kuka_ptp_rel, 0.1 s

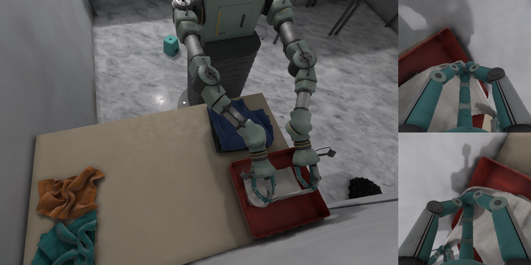R joints 85 5 -105 37 -154 38 74, 870 -99 153, 90 0 -43, -42 17 -89, 1, tips 0 -4 145, 12 0 144, -4 10 143. L joints 84 3 -106 34 -154 36 66, 872 90 144, 91 0 -42, 42 0 91, 0, tips 0 9 148, 3 -5 147, -7 -3 149. Torso joints 308. Base. Camera 886 -409 897, -41 16 -90, 27 96 5

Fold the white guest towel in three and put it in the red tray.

R: GRIP(23.9)
L: GRIP(42.1)
